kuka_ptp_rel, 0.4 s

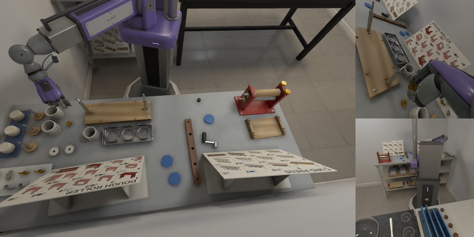R joints 31 92 100 36 -83 -80, 619 -206 1015, 3 -2 -100, 68 74 0, 16, tips 15 30 122, 24 60 122, 6 63 122, -8 28 64, -17 31 56. Torso joints 696. Base. Camera 933 317 1705, -44 -1 -90, -16 98 7

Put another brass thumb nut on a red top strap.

PTP_REL {A1 -10.19, A2 1.93, A3 17.5, A4 0.16, A5 -0.63, A6 1.86}
GRIP(1.3)
